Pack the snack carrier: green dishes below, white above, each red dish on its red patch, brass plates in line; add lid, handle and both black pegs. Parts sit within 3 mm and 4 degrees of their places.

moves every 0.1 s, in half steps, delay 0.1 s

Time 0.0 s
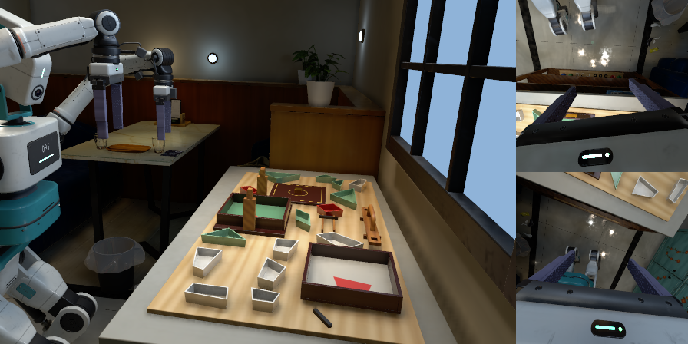C516 R407553512500600500506500400128e351510469 L421572608500600500494500600128e356521644

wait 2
L500502500
R500502500e499490494 Le501490506
Re499482492 Le501484508
Re499480489 Le501482508
Re500478487 Le501480508
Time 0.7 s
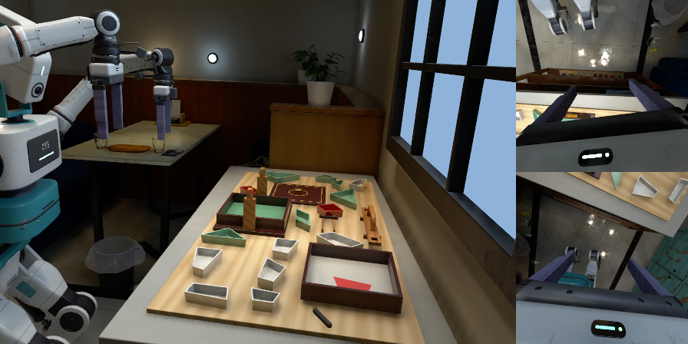C516 R407553512500600500506500400128e351508468 L421572608500600500494500600128e356519644

Re500474487 Le500476510
Re500470487 Le501474511
Re501468486 Le503472512
Re503466487 Le503470512
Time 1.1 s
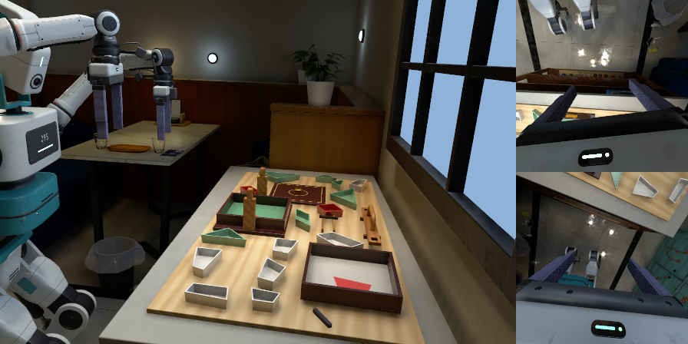C516 R407553512500600500506500400128e351503466 L421572608500600500494500600128e357514646

Re503466487 Le503468510
Re504466488 Le504468508
Re503466490 Le505470509
Re503466490 Le505470509
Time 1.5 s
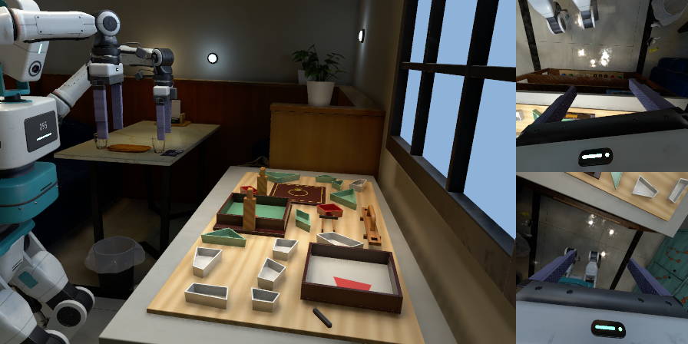C516 R407553512500600500506500400128e352495463 L421572608500600500494500600128e357507649

Re505466491 Le505470509
Re506466492 Le507470508
Re506466492 Le505470506
Re505470494 Le506472505
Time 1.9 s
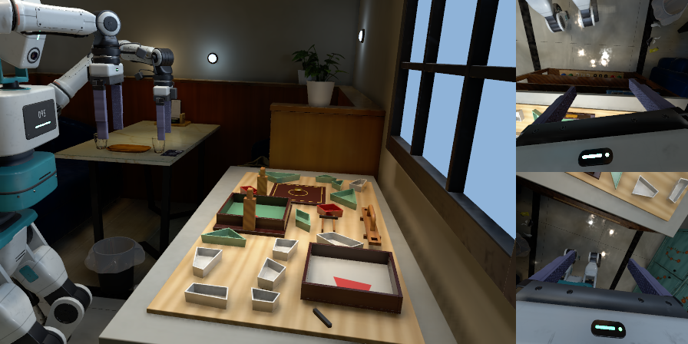C516 R407553512500600500506500400128e353487461 L421572608500600500494500600128e359500650

Re504474495 Le505476504
R500498500e505478496 L500498500e505480504
Re505482496 Le505484504
hold
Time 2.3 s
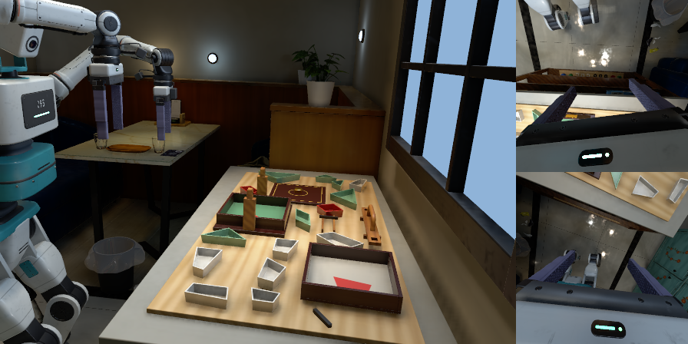C516 R407553512500600500506500400128e354481460 L421572608500600500494500600128e360495651

Re501492498 Le502492501
hold
hold
hold
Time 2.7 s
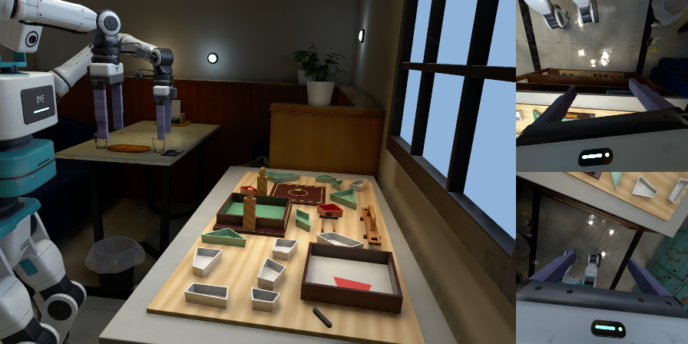C516 R407553512500600500506500400128e354479459 L421572608500600500494500600128e360493652

hold
B500500502
B500500511
B500500528
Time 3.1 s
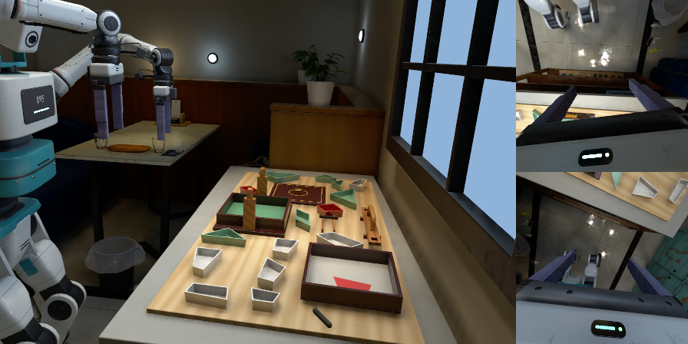C516 R408553513500600500507500400128e355479460 L420572609500600500493500600128e360493652

L500500503 B500500545
R499500504 L499500504 B500500556
B500500560
B500500557
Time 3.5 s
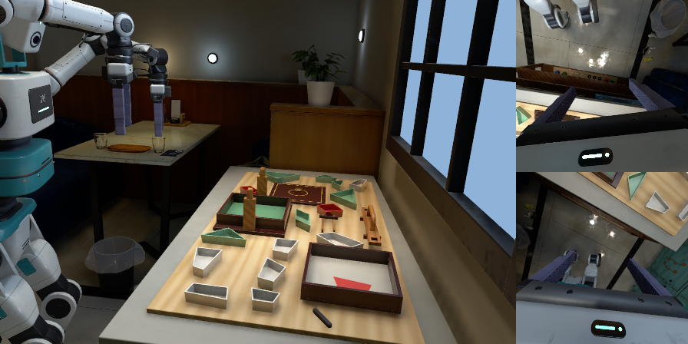C516 R412553528500600500521500402128e365479466 L411572625500600500479500598128e347493658

B500500548
B500500533
B500500514
R501500496 L502498497 B505500502
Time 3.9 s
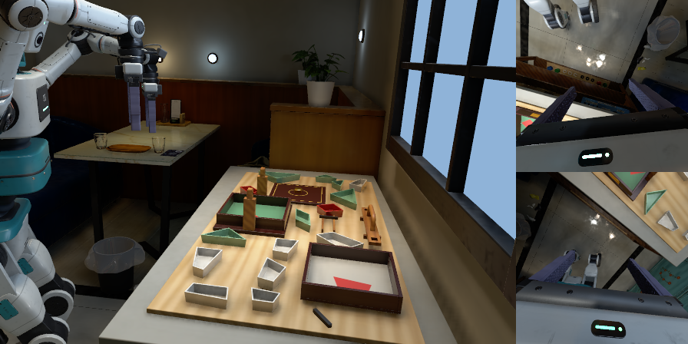C516 R414553543500600500533500406128e377479477 L401572638500600500467500594128e331493663

B515500498
L503502500 B526500499
R505502504 B537500500
B546500501
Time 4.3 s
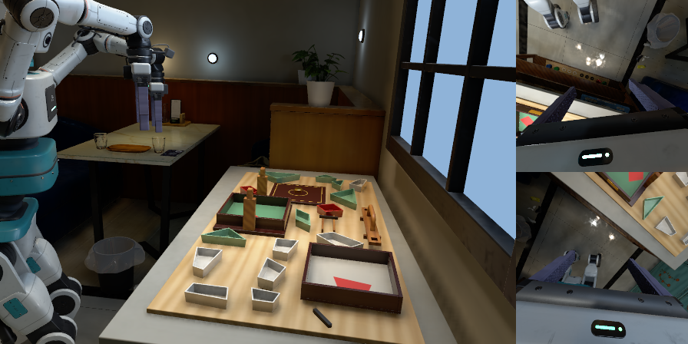C516 R421553544500600500533500406128e383479478 L408572640500600500467500594128e337493665

B554500500
B559500500
B563500500
B565500501
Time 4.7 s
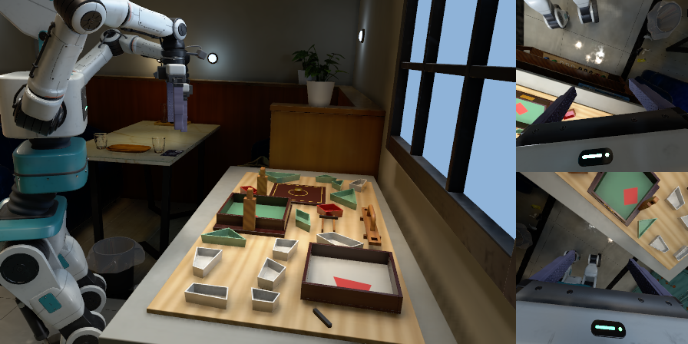C516 R445553553500600500533500406128e405479486 L431572648500600500467500594128e358493673

B565500500
B562500500
B558500500
B552500500
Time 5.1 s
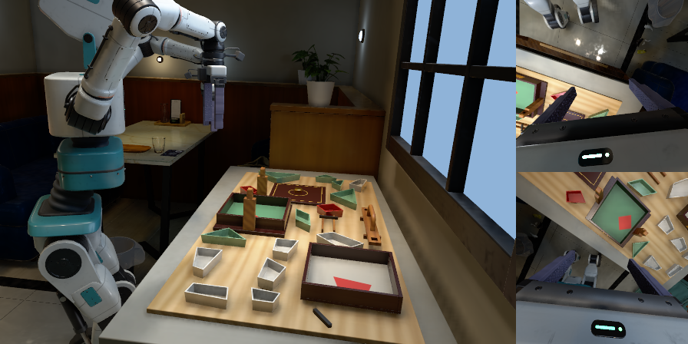C516 R472553562500600500533500406128e432479495 L458572658500600500467500594128e385493682

B544500500
B535500500
B525500500
B515500500
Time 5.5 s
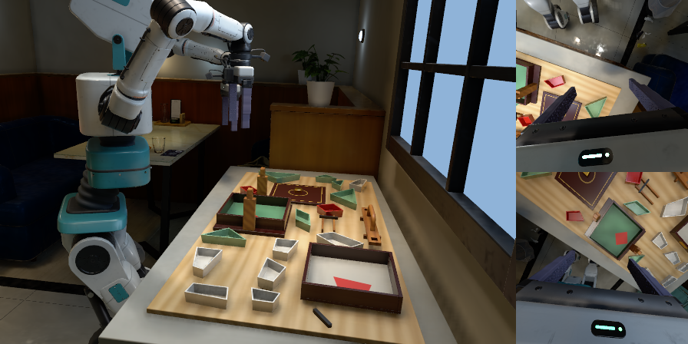C516 R489553568500600500533500406128e451479502 L476572664500600500467500594128e404493689

hold
B500500494
B499500486
B499500478
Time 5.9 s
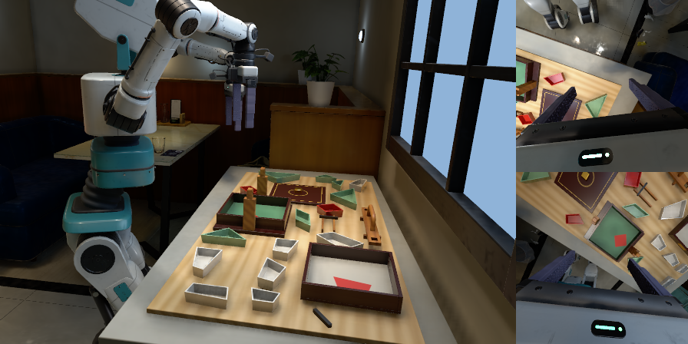C516 R491552568500600500532500405128e454479503 L479572663500600500468500595128e409493690

L503500500 B500500470
R501500498 L501500498 B501500462
R500500497 B501500454
B500500448
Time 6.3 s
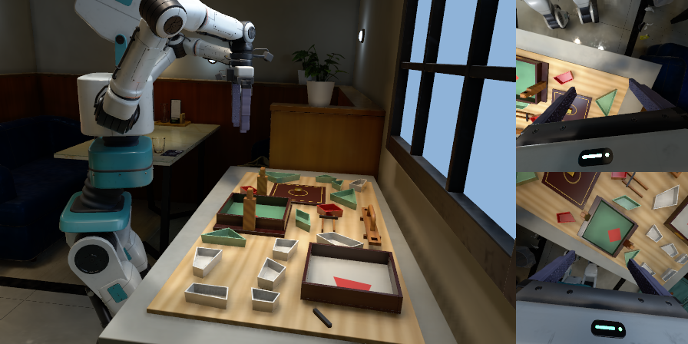C516 R489553557500600500522500403128e447479497 L487572653500600500478500597128e418493687

L501500498 B500500442
B500500437
B500500432
B500500428
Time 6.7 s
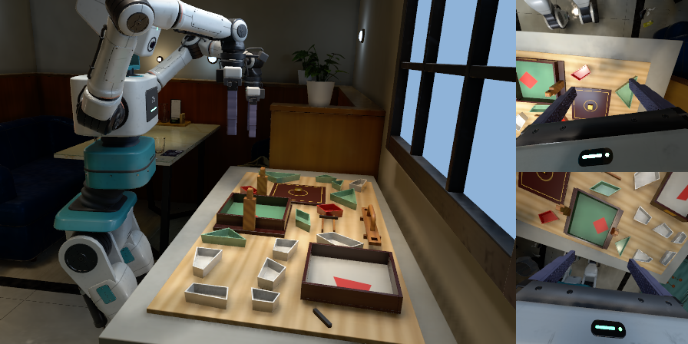C516 R483553537500600500504500400128e431479486 L499572632500600500496500600128e437493678

B500500424
B500500421
R498500499 B500500420
B500500419
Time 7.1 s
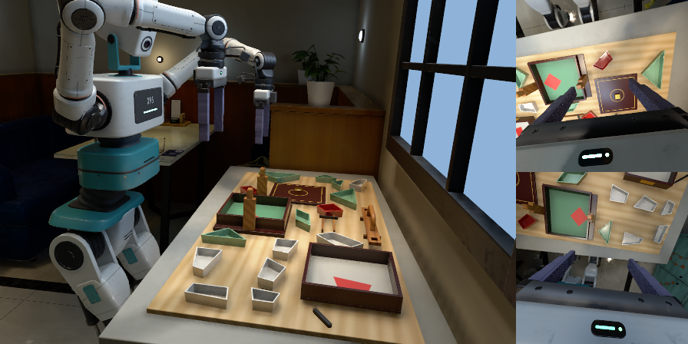C516 R470553514500600500480500402128e409479477 L508572603500600500520500598128e459493663

B500500419
B500500419
B500500421
B500500423
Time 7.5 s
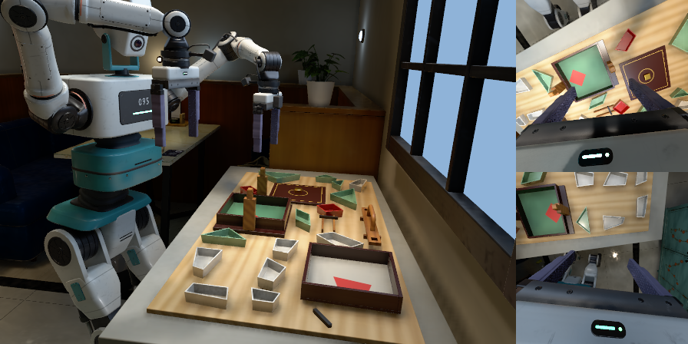C516 R451553494500600500457500410128e382480473 L510572571500600500543500590128e477493641

B500500427
B500500431
B500500435
B500500441
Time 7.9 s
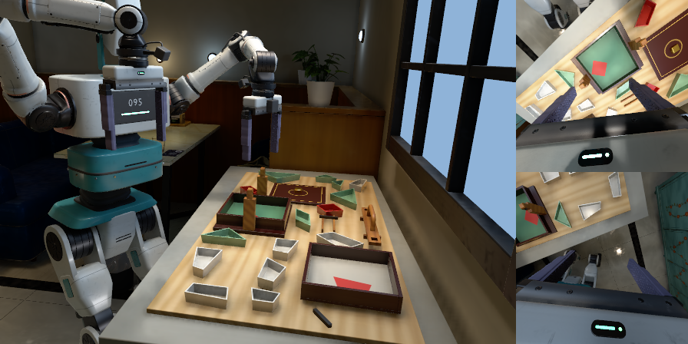C516 R431553480500600500438500422128e358480476 L505572542500600500562500578128e489493618

B500500447
R502498501 B500500453
B500500460
B500500468
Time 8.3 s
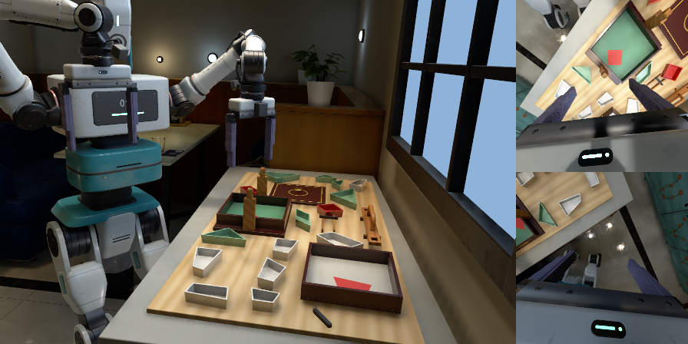C516 R415552474500600500426500433128e342479481 L498572523500600500574500567128e494493599

B500500476
L500500503 B500500484
R503500500 B500500492
L502500501
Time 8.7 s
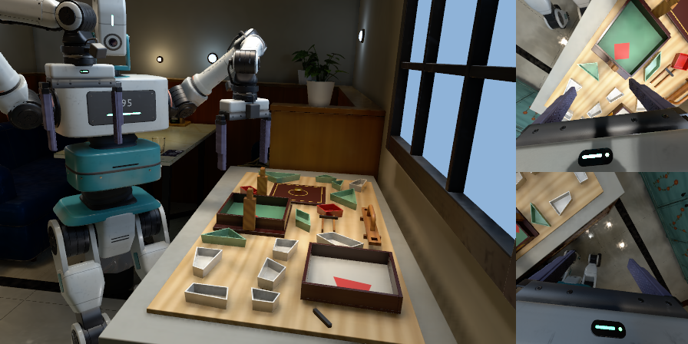C516 R408552472500600500422500438128e334479485 L494572516500600500578500562128e495493590

hold
hold
hold
L510504510500492500460e511510511
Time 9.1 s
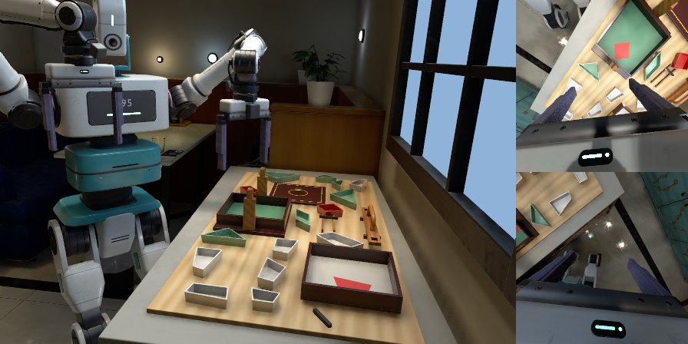C516 R408552472500600500422500438128e334479485 L494572516500600500578500562128e495493590

L521510522500484500460e523522523
L531514532500478500460e531532532
L539518538500474500500e535542540
L554524552500462500460e540554553
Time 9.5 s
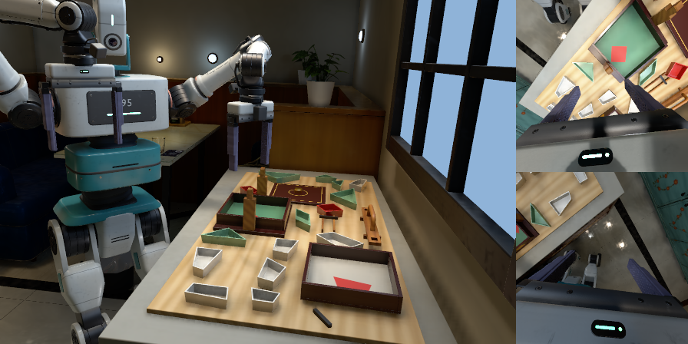C516 R408552472500600500422500438128e334479485 L499575521500600500569500572097e499497595

L567532564500452500460e535556565
L576536574500446500463e529556573
L580538580500442500500e521552574
L580538580500440500500e516556568
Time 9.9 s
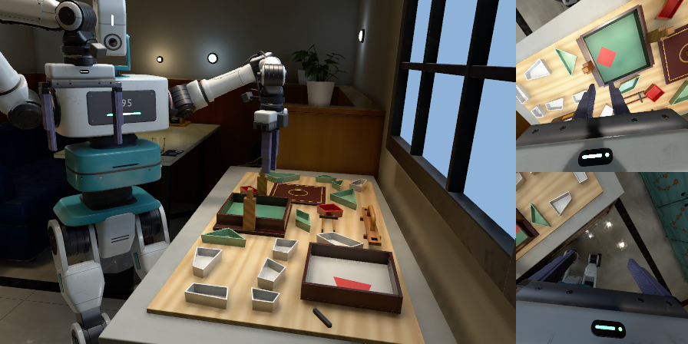C516 R408552472500600500422500438128e334479485 L514582536500600499538501593033e507510609

L580538580503442500500e508552565
L583538579503442500500e503548558
L583536579501442498500e500550556
L580536580501442498500e497540546
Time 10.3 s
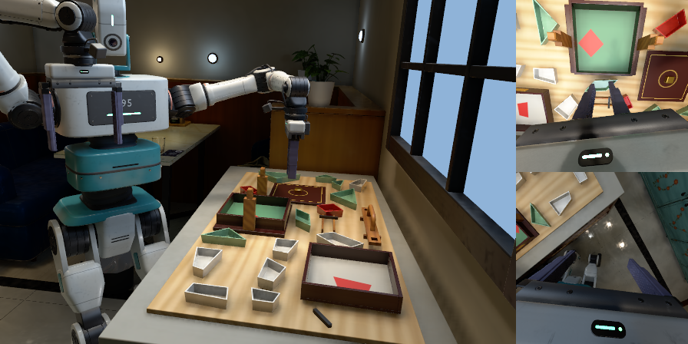C516 R408552472500600500422500438128e334479485 L532590553500600500493500600033e509521623

L580538580500442500500e494528541
L581538578500442500500
L581538578501442498500
L583538579501442498500
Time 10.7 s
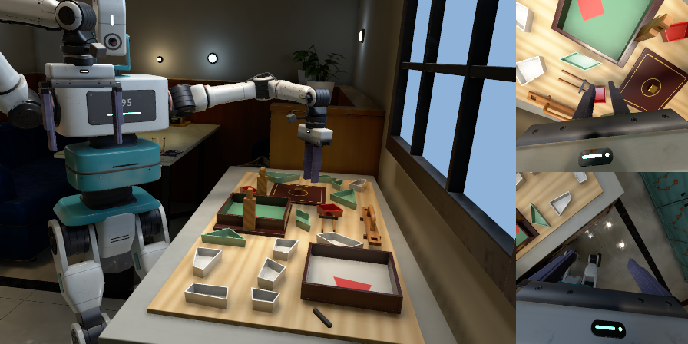C516 R408552472500600500422500438128e334479485 L550598571499600500450500587033e508529633

L583538579501442498500
L581536578501442498500
L580536577501442498500
L578534573500444497500
